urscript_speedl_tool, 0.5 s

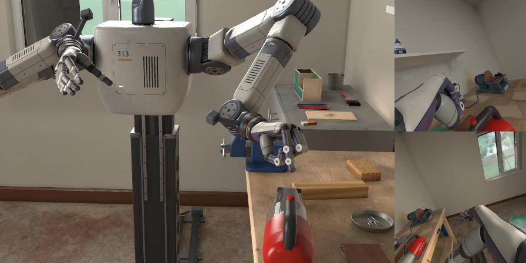R -246 280 1233, 71 52 -47, -44 -18 -88, 96, tips 15 -12 123, 21 106 124, 4 106 125, -13 107 122, -28 104 102. L 196 408 1015, 27 64 -72, -57 70 42, 0, tips 21 -44 80, 17 -47 124, 6 -44 74, -10 -40 66, -22 -39 60. Camera 622, 0 31 95, 100 0 0

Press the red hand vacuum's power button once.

speedl(in_tool([0.000, 0.000, 0.000, 0.00, 0.00, 0.00]), a=5) # right
rq_move(0) # right
set_thumb([0.000, 0.000, 0.000]) # right
set_index([0.000, 0.000, 0.000]) # right
set_middle([0.000, 0.000, 0.000]) # right
set_ring([0.000, 0.000, 0.000]) # right
set_little([0.000, 0.000, 0.000]) # right
speedl(in_tool([-0.008, 0.037, 0.047, 0.00, 0.00, 0.00]), a=5) # left
rq_move(255) # left
set_thumb([0.000, 0.000, 0.000]) # left
set_index([0.000, 0.000, 0.000]) # left
set_middle([0.000, 0.000, 0.000]) # left
set_ring([0.000, 0.000, 0.000]) # left
set_little([0.000, 0.000, 0.000]) # left
